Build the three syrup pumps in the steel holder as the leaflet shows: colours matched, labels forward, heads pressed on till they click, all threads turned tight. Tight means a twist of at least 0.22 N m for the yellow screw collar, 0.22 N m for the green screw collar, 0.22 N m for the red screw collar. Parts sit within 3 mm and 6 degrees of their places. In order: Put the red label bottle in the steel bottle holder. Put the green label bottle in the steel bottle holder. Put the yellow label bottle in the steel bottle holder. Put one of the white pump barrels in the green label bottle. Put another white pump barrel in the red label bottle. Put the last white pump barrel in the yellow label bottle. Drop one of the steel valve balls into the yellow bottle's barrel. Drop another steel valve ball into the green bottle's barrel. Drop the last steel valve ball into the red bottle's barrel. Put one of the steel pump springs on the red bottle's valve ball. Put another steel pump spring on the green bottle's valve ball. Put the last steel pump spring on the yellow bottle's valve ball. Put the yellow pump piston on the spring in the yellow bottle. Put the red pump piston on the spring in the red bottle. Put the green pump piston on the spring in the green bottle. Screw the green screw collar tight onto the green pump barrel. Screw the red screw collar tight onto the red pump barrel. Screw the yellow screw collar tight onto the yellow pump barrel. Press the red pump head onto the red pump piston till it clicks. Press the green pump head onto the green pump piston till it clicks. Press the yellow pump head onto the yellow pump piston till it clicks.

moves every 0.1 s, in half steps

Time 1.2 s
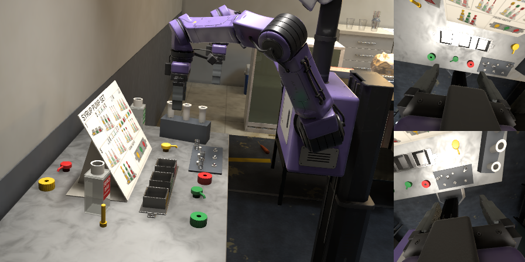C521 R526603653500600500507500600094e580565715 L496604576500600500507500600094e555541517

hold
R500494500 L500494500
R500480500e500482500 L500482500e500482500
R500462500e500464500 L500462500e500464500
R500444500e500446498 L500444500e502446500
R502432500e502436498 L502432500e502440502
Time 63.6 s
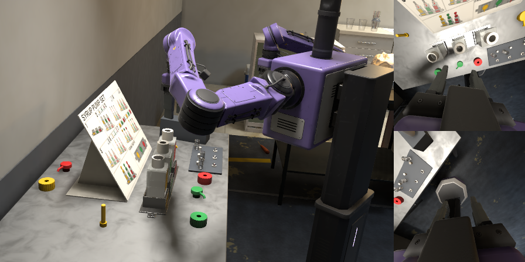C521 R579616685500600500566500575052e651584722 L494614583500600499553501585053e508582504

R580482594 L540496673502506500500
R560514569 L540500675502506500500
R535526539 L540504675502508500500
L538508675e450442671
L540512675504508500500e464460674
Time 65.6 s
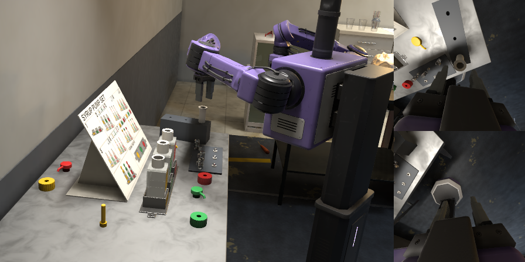C521 R591616698500600500566500575052e669583716 L518633693500600499565500576053e511574609

hold
hold
hold
L500522502
L498544502
L500558502
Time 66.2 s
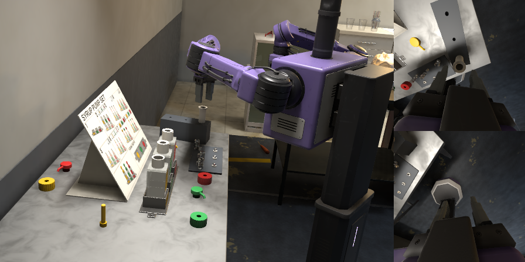C521 R591616698500600500566500575052e669583716 L518636693500600500565500576053e511575610

L498556502
L500538500502502500500
L500520500
hold
L500502500500500500500
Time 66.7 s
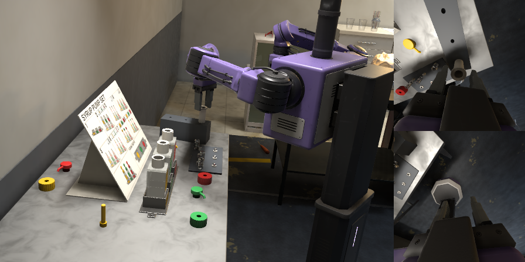C521 R591616698500600500566500575052e669583716 L518643693500600500566500575053e511578610

hold
L500500500
hold
hold
L500500498500500500460
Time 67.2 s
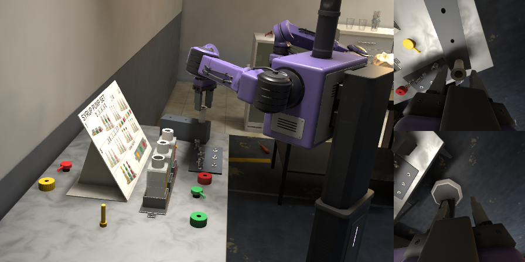C521 R591616698500600500566500575052e669583716 L518643693500600500566500575053e511578610

L500500500500500500460
L500500500500500500460
L500500500500500500490
L500488500500500500490
L500468500500500500490e500490498
L500432500e500474494
